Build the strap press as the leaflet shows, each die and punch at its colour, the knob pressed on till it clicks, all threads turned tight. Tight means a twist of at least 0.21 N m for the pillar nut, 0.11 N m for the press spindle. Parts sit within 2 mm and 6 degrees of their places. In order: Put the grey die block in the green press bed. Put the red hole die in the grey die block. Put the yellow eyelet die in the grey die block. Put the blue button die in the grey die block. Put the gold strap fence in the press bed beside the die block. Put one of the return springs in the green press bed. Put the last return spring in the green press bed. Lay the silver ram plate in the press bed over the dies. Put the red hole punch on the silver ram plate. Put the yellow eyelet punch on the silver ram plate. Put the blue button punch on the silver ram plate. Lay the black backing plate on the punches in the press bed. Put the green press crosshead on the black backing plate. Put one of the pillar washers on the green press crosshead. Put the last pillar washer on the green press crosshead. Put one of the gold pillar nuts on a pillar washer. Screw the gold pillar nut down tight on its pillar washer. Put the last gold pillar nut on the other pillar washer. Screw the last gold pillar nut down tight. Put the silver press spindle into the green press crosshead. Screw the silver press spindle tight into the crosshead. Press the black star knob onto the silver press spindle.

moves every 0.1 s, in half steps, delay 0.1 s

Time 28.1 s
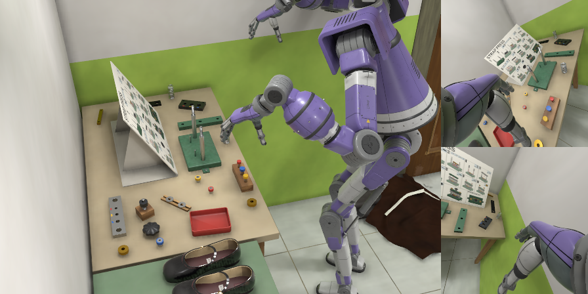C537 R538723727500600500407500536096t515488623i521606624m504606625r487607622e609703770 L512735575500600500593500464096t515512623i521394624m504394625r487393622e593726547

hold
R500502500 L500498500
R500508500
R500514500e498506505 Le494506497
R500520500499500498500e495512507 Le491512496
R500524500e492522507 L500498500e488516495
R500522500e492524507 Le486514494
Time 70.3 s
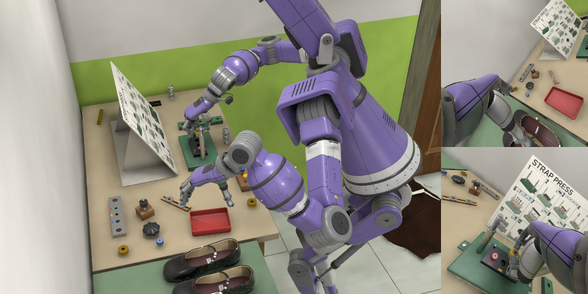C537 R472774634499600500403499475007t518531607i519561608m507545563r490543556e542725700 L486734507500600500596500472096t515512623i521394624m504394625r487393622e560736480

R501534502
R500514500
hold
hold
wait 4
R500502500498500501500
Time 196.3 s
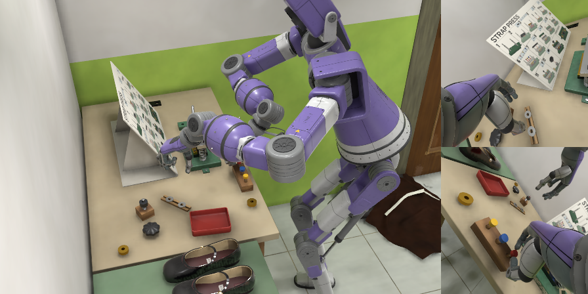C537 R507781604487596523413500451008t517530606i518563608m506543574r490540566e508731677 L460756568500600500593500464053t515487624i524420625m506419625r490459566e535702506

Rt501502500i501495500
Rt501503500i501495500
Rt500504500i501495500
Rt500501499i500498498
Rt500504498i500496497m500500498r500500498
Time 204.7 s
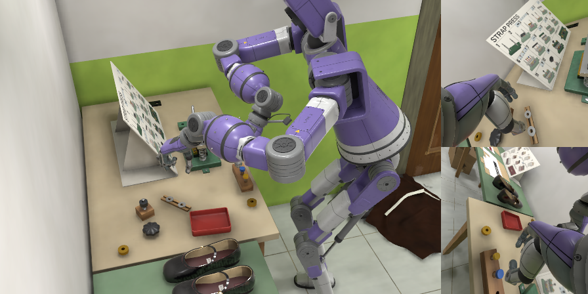C537 R511769585478596514448500414018t517524606i517570608m507544574r490540566e501713666 L460756568500600500593500464053t515487624i524420625m506419625r490459566e535702506

R504518498499498498500
hold
hold
hold
hold
R496522500
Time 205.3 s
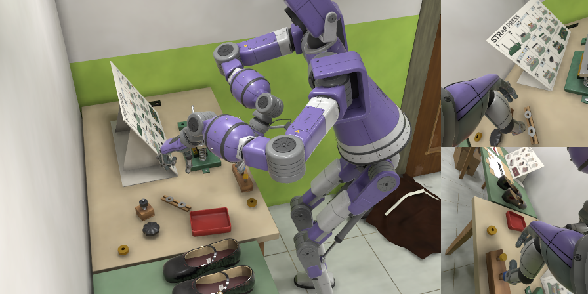C537 R512771584478597513449500414018t517524606i517570608m507544574r490540566e501715667 L460756568500600500593500464053t515487624i524420625m506419625r490459566e535702506

R496540500499500503500
R496540502
R500530500t500503500i500497500
R500524500t500505500i500495500
R500520500e502506499
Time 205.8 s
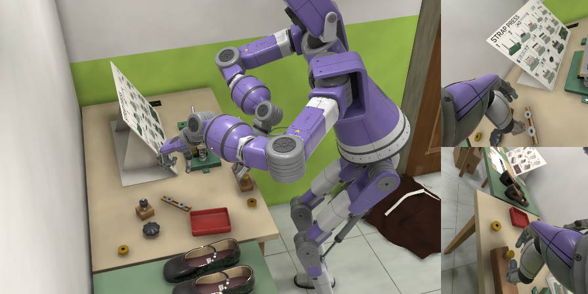C537 R511780584477596513449500414015t517526606i517568608m507544574r490540566e503720667 L460756568500600500593500464053t515487624i524420625m506419625r490459566e535702506

R500512500i501495500
Rt501501500i501495500
Rt501501500i501495500
R500500500t500502500i500495500
Rt500503500i500495500
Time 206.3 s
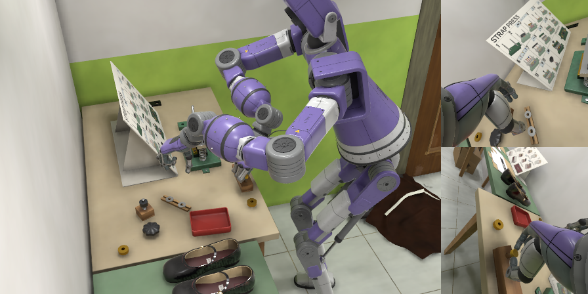C537 R511781584477596513449500414008t518530606i518561608m507544574r490540566e503720667 L460756568500600500593500464053t515487624i524420625m506419625r490459566e535702506

Rt500504500i500495500
Rt500501499i500499499
Rt501503498i501496497m500500499r500500498
Rt501506497i502494496m500500497r500500497
Rt501507497i502493496
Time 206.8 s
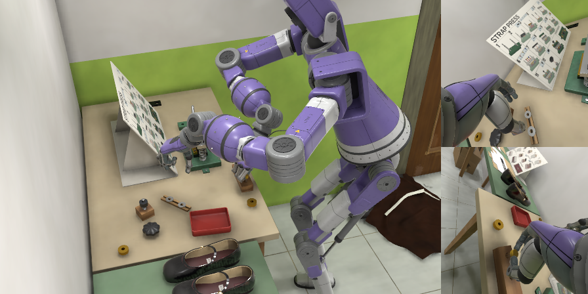C537 R511781584477596513449500414005t518532606i519559608m507544573r490540564e503720667 L460756568500600500593500464053t515487624i524420625m506419625r490459566e535702506

R500498500t500507497i501491496m500500497r500500497
R500488500m500500497r500500497
R500472500m500500497
R498446501m500500497r500500497
R496422505499502498500e487454505
